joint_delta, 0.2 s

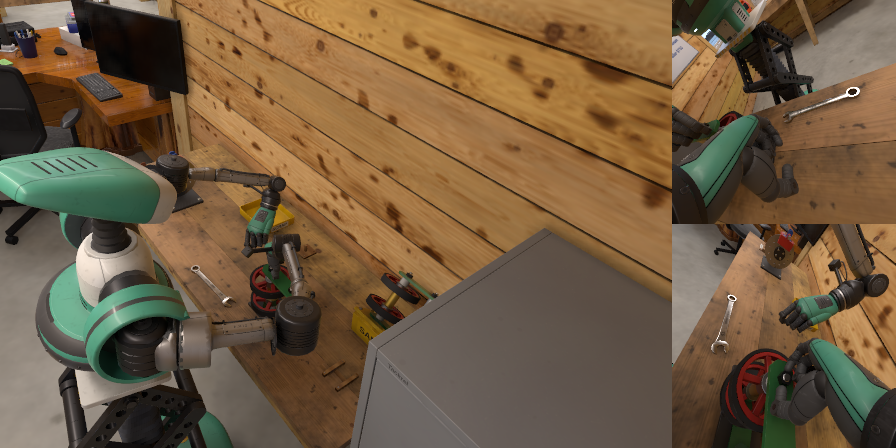R joints 88 18 -98 92 88 -44 -6, 432 125 176, -1 -1 -100, 19 98 -1, 12, tips 17 28 106, 17 66 108, 6 43 74, -10 40 66, -21 39 60. L joints 77 48 -88 63 113 -100 -130, 456 318 122, 0 1 -100, 81 58 0, 17, tips 17 -24 107, 17 -70 108, 7 -43 74, -10 -40 66, -21 -39 60. Torso joints 316. Base. Camera 6 -877 1218, 42 67 -62, 87 -49 7

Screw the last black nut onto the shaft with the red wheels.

R460471552418631424220496t500503500i501496500m500500500r500500499l500500500 Lt500500500i500500500m500499499r500499499l500500499 B500500500
